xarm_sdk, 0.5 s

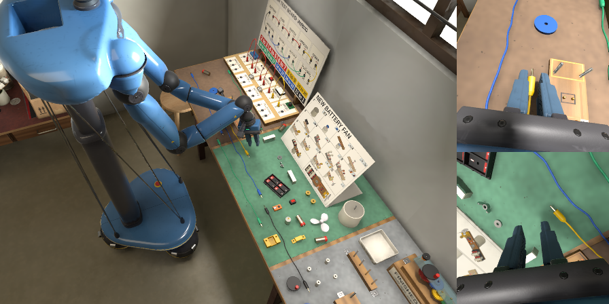R 541 -222 103, 17 -22 -96, -80 54 -26, 25. L 510 128 28, 0 77 -64, 100 0 0, 17. Base. Camera 56 -1100 1339, 23 56 -80, 93 -37 0
right.set_servo_cartesian([540.6, -221.5, 103.2, -164.6, -4.7, -125.3])
right.set_gripper_position(229)
left.set_servo_cartesian([509.7, 128.5, 28.4, -179.8, -50.3, 89.9])
left.set_gripper_position(156)
base.move(0.0, 0.0, 0.0)

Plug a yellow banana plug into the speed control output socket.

right.set_servo_cartesian([540.5, -221.5, 103.3, -164.6, -4.7, -125.3])
left.set_servo_cartesian([510.0, 128.4, 17.6, -179.9, -50.2, 90.0])
